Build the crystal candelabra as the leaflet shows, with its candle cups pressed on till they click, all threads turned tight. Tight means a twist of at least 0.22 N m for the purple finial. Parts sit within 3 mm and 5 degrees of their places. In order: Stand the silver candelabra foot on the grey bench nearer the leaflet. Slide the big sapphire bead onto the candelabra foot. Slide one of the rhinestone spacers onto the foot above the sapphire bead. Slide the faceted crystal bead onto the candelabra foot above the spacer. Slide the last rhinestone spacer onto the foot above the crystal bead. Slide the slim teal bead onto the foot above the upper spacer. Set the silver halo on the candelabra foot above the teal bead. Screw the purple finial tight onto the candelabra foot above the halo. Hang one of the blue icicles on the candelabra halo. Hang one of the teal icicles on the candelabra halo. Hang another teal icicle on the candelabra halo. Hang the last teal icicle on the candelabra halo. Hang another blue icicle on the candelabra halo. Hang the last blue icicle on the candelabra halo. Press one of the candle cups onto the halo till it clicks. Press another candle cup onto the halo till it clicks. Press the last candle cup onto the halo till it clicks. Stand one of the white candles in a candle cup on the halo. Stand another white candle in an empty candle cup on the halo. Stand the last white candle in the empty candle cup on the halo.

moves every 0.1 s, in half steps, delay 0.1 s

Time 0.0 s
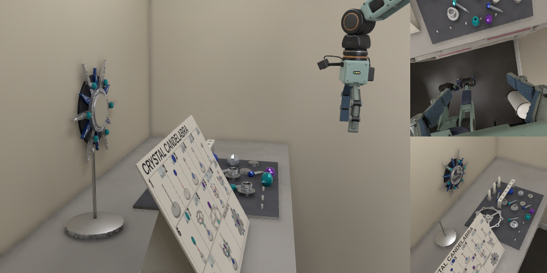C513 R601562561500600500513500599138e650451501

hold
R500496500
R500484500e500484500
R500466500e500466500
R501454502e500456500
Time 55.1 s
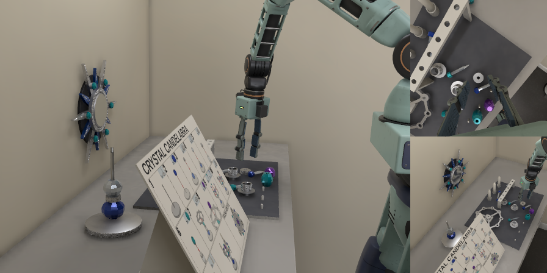C513 R537595609495600506575500566052e559459549

R499514498
R497530499502500499500
R496544502
R496550502
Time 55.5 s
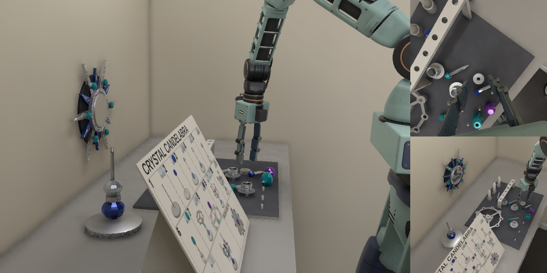C513 R537599608495600507575499566052e558461550

R498540501
R498522501
R500508500
hold
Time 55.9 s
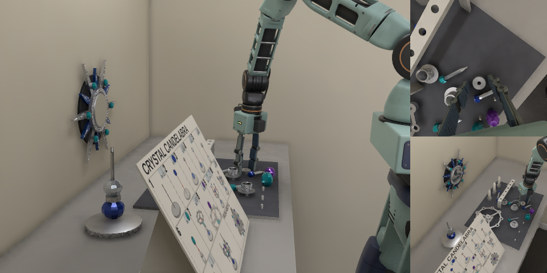C513 R536607609495600507575499566052e556467553

hold
R500500500500500500476
hold
hold
hold
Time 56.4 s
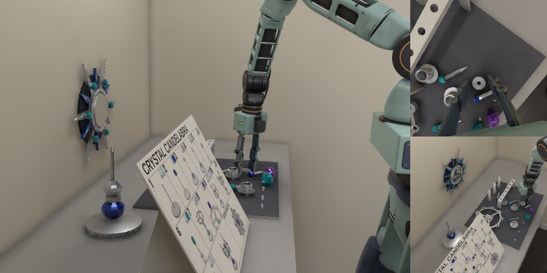C513 R536607609495600507575499566045e556467553

hold
hold
R500498500500500500494
R500490500
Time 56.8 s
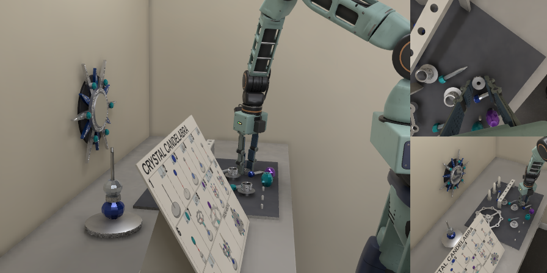C513 R536607609495600507575499566033e556467553

R500480500
R500464500
R500454500
R500458500e505476479
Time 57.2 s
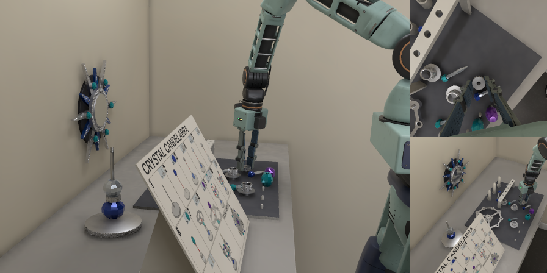C513 R536602609495600507575499566033e557464551

R500470500e502484483
R500484500e500492491
hold
hold
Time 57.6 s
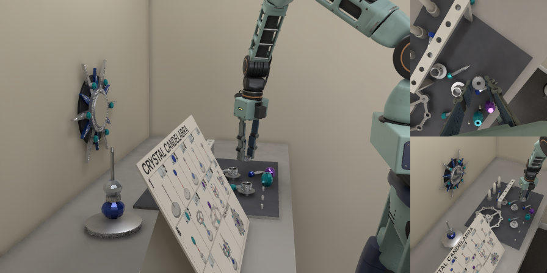C513 R536595609495600507575499566033e558460548

hold
hold
hold
R494488492500498500500
R484474483500496500500
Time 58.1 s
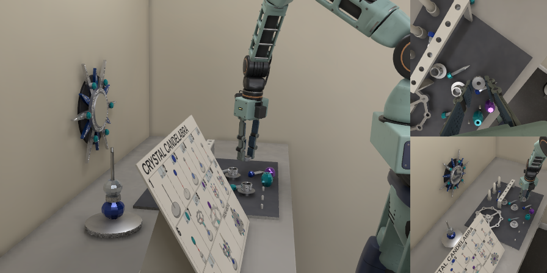C513 R536595608495600507575499566033e558460548

R474452468500492500500
R463436456500488500500
R458426447500486500500
R457424448500486500500
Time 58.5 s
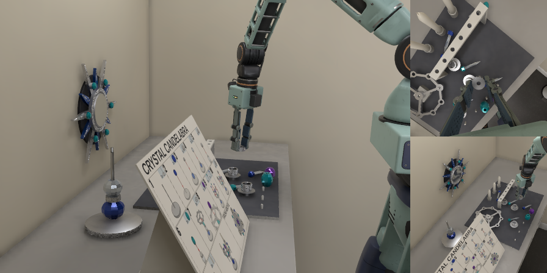C513 R529583601494600507570499571033e559453540

R457424448500486500500
R456420447499486498500
R455420445499486498500
R456424447498484501500
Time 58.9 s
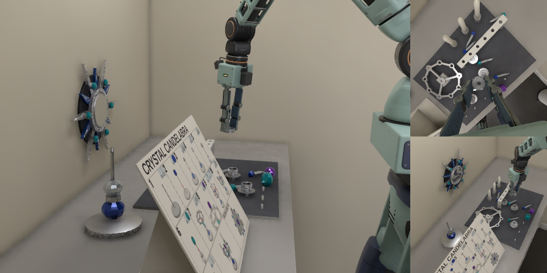C513 R520566589494600506562499578033e563443528

R455428445498484501500
R451436442500484500500e512482459
R445458434500482500500e502494461
R439476428500482500500
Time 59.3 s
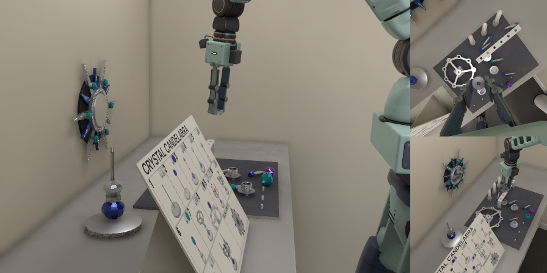C513 R509551576492600506552499585033e567438518

R436490423500480500500
R433498418500480500500
R433502420498480501500
R433502420498480501500
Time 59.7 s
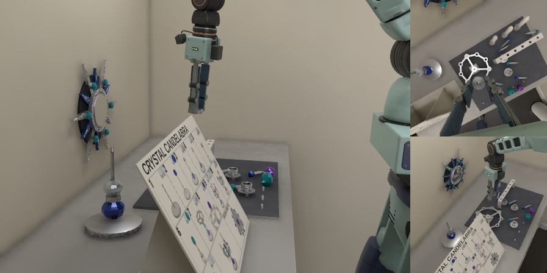C513 R495549559492600505539499592033e565439511

R434500419498480501500
R433500418500482500500
R433504418500482500500
R434508419499482503500
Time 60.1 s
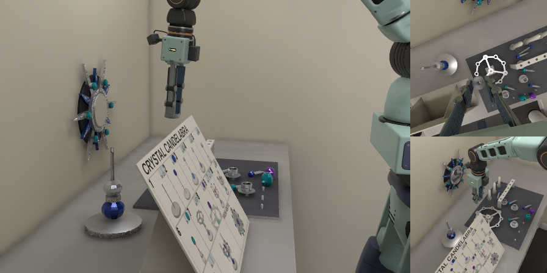C513 R480549541492600503525499597033e559443506

R433512420499484503500
R434514422500484500500
R433518420500484500500
R436520423499486503500
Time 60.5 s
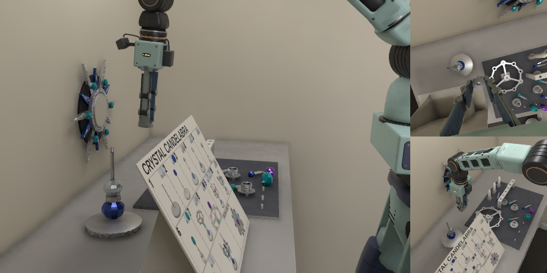C513 R465552523492600502512499599033e552451501

R438518422499486503500e464554474
R442516429499488503500e464556474
R457514448498492501500
R473510467498494501500
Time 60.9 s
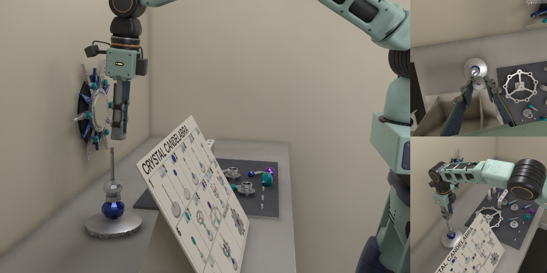C513 R452556507491600501502499600033e543463495

R487504484
hold
hold
hold
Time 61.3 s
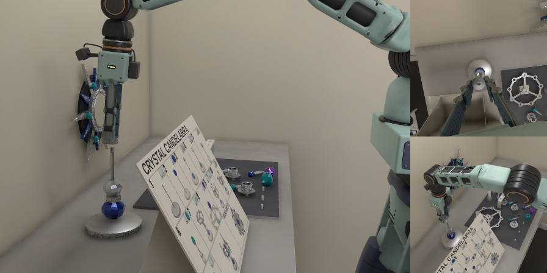C513 R449557504491600501500499600033e541468494

hold
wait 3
R501504502
R501508502
R501514502
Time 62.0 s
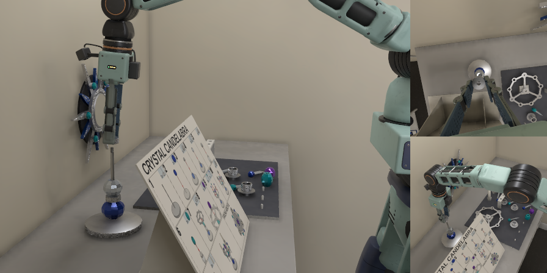C513 R449557504491600501500499600033e541468494

R501518502
R501528502
R500538500
R500556500
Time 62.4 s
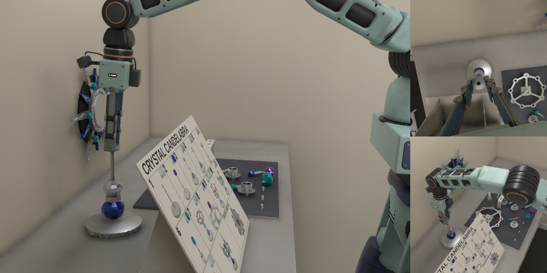C513 R450562505491600501500500600033e540469494

R500568500
R500566500
R501552502
R500534500
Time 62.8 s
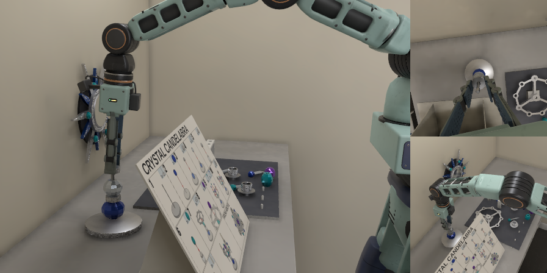C513 R450576505491600501500499600033e538474494

R500516500
R500504500
hold
hold
R500500500500500500517
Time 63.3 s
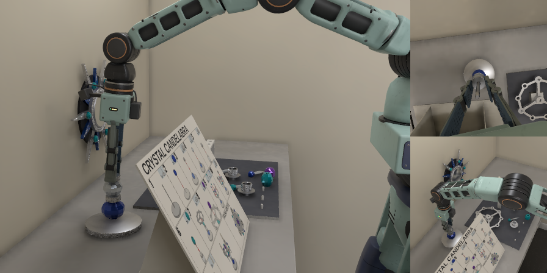C513 R450579505491600501500499600033e537476494

R501500502
R507494501
R517484502
R532472505500502500500
